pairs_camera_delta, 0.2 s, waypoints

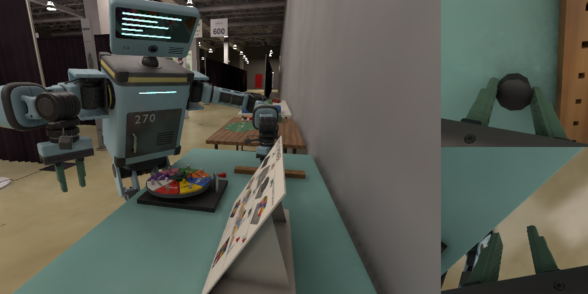R -394 100 634, 0 96 26, -68 20 -71, 32. L 198 108 1053, 0 96 27, 52 -23 82, 41. Base. Camera 433, 0 -96 -27

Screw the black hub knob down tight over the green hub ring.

R: position x=+0 y=+0 z=+0 | L: position x=-20 y=-5 z=-8 rotation rx=-0.1 ry=+0.0 rz=+0.0 grip=-39 | base forward=+0 left=+0 turn_left=+0.0
